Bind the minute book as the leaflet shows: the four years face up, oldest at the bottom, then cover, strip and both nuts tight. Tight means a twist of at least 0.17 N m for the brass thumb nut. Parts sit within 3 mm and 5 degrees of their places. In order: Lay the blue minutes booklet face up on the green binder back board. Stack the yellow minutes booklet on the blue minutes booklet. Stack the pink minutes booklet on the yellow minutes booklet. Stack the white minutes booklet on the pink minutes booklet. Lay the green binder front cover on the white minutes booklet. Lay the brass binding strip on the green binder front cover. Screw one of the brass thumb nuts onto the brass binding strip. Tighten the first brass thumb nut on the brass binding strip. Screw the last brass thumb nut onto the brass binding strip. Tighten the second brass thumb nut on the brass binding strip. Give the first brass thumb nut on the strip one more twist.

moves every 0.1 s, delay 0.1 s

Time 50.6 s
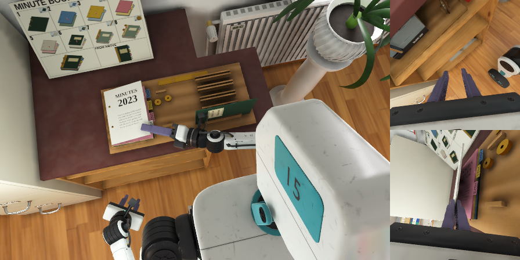C574 R457763326405521524522597505004e596740308 L442808265498591541593517467037e478724174

hold
hold
hold
R500500501500500500537
hold
hold
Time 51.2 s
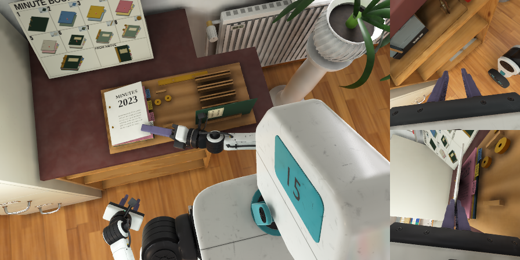C574 R457764326405521524523597505004e596740307 L442808265498591541593517467037e478724174

hold
hold
hold
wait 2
R501499494
R502499486
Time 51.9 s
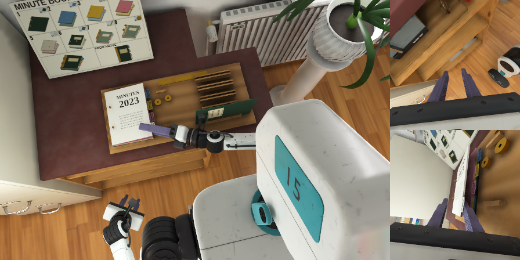C574 R457764325405521524522597505042e596741307 L442808265498591541593517467037e478724174

R504500475e505508490
R506499467e506510486
R508494463501499500500e508508487
R511488464503497500497e511504494
R518478473508492501497e520493513
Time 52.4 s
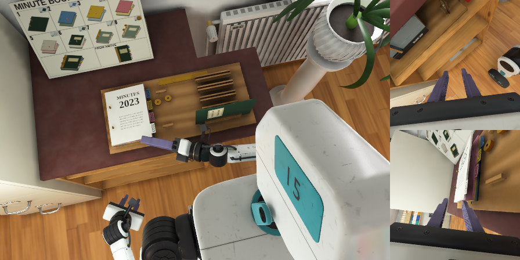C574 R460761310405520523522597506041e600744301 L442808265498591541593517467037e478724174

R526469482513486501500e529477534
R536463492519480500500e538456552
R543460500523477499495e542438558
R546460506525476498500e542423554
R547461509526477496497
